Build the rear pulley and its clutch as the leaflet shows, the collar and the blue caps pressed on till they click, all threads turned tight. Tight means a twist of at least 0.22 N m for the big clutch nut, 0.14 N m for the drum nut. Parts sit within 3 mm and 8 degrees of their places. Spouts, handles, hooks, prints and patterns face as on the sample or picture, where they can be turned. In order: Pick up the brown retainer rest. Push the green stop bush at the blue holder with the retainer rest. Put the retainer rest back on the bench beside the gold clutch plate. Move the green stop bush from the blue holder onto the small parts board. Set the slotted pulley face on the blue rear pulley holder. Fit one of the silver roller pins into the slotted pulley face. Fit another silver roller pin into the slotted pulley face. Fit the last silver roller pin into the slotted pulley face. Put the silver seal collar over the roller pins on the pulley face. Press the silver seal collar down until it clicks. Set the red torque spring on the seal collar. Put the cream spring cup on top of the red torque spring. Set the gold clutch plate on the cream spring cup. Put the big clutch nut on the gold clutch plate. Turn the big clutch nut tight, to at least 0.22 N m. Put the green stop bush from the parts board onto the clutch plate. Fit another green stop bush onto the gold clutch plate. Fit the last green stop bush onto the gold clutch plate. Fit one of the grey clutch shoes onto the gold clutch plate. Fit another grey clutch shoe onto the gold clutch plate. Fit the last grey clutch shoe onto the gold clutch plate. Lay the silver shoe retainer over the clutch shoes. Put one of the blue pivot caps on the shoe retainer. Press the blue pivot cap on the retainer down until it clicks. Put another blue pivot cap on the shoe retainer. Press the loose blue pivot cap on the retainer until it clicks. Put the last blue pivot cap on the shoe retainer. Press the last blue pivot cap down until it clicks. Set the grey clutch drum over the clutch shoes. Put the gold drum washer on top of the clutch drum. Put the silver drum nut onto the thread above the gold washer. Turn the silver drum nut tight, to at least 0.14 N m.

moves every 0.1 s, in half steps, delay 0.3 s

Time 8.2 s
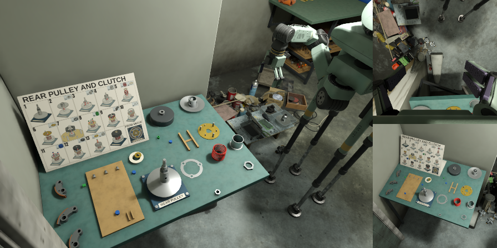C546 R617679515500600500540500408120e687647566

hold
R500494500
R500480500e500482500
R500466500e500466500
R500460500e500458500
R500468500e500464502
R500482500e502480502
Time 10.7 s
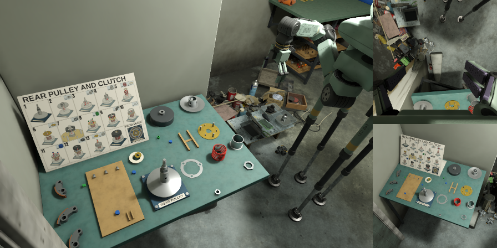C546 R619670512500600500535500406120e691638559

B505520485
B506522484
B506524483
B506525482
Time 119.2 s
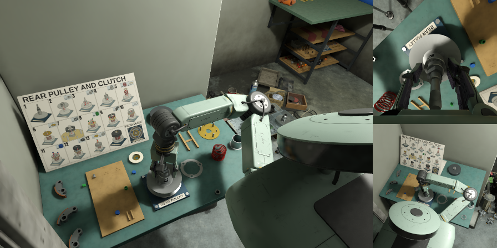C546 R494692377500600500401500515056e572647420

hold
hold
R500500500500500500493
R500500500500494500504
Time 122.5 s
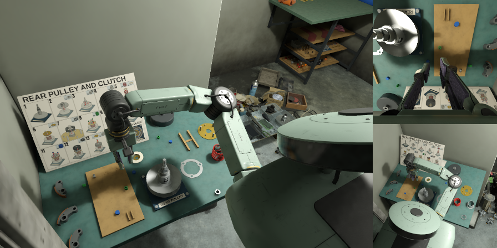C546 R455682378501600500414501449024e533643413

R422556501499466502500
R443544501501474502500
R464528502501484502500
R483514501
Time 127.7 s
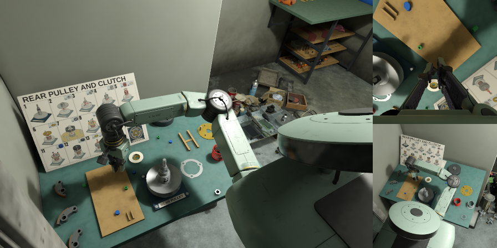C546 R456692382499600500414499551010e541641415

R556476509499590498500e553494506
R554476508501590498500e552488501
R553476506500588500500e551496503
R555476506500588500500e552492499
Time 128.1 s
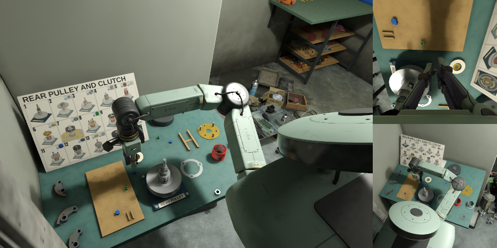C546 R468687384500600500467500594010e554635415

R554478508501590498500e553492497
R552478508499588498500e549494496
R552482508498588499500e557490492
R556494509500590500500e558500495
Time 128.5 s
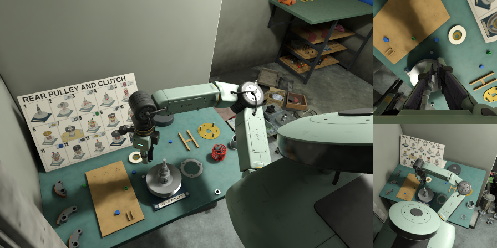C546 R480681385500600501534499594010e566633415

R552510508501586498500e557500492
R544534507501574498500e552496489
R532552504500554500500e538516499
R519552500500532500500e515540513
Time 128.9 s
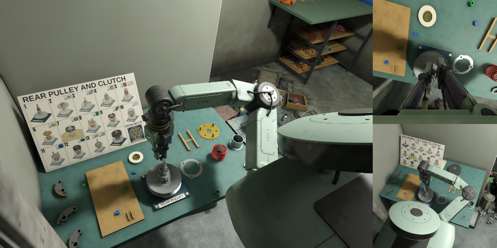C546 R492679387500600500585500552010e579632414

R507542498498516499500e500536515
R499526496e496516507
R497512495e495504503
hold
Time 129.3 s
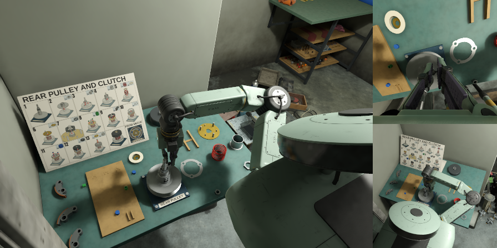C546 R498689387500600500598500519010e584638415

hold
hold
hold
hold
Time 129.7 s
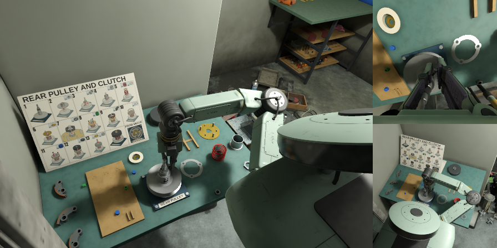C546 R498692387500600500598500518010e583639415

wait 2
R499500498
R496500493
R495502490
R494502492502500499500
R494500492
R496500493500500500500
R497500495
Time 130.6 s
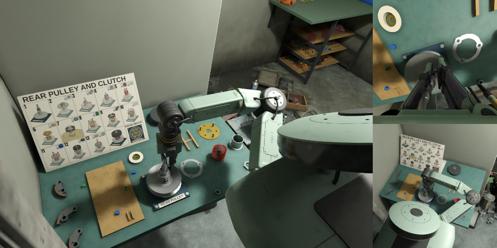C546 R497692385500600500598500518010e581638415

hold
hold
hold
R498500499500500500495
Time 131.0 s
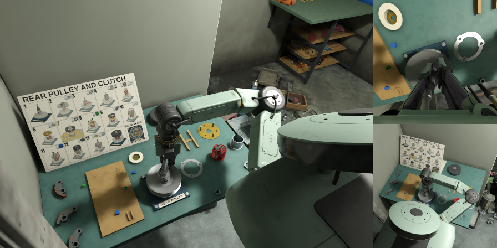C546 R496692384501600501598499518010e580637415

hold
hold
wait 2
R501500498
hold
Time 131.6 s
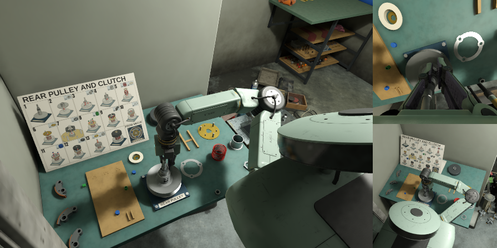C546 R496692384501600501598499518010e580637415

R501500496
hold
R502498494
hold
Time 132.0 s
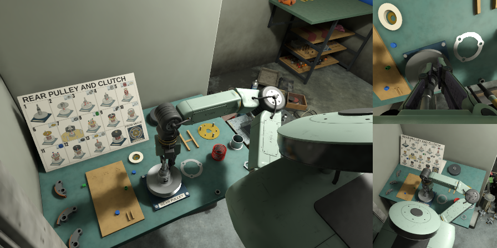C546 R496692384501600501598499518009e580637415

R504500495
R504500493
hold
hold
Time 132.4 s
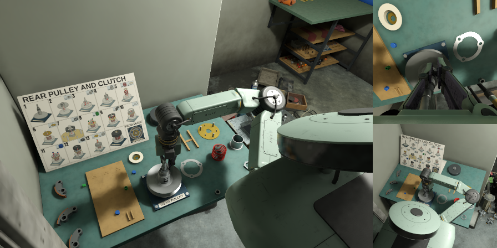C546 R497692384500600501598499518009e581637415

R504500495
hold
hold
R502500494
hold
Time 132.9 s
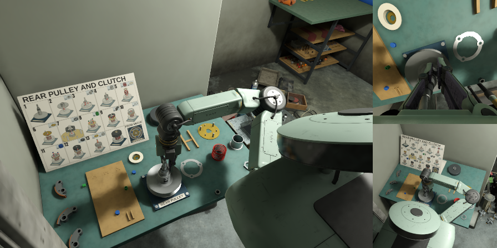C546 R497692384500600501598500518009e581637415

hold
hold
R504500493
hold
R507500492
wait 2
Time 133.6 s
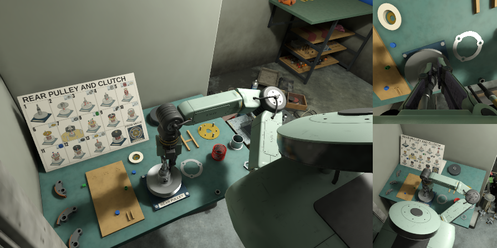C546 R497692384500600502599500517009e581637415

hold
R507500490
hold
hold
R509500490
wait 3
R507500490
R505500491
hold
R502500492
R502500494
R499500496
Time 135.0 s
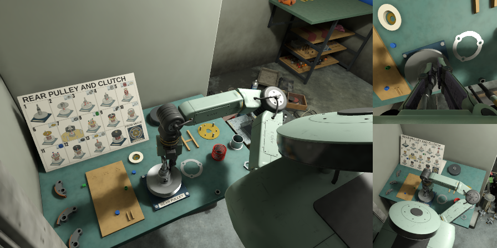C546 R497692384500600502599500517009e582637415

R497500497
R497500497
R496500499
R496500501
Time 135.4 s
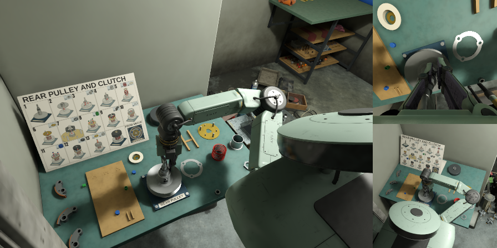C546 R497692384500600501598499518009e581637415

R499500504
R503500509
R507498512
R509498513
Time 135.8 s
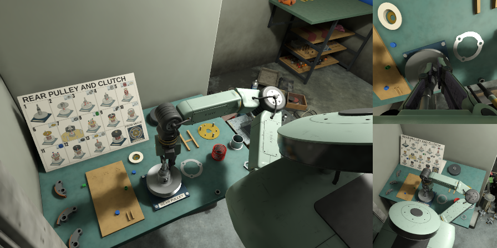C546 R496692384501600501598499518009e581637415

R507496511
R505492510
hold
hold
